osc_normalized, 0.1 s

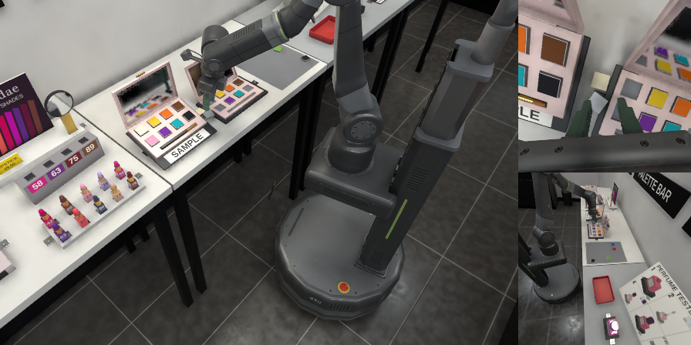R 516 131 913, 19 1 -98, 18 -98 2, 37. Camera -49 921 1708, 28 -58 -77, -89 -45 1

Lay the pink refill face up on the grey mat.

[-0.006, 0.010, -0.007, 0.009, -0.048, 0.097, 0.34]
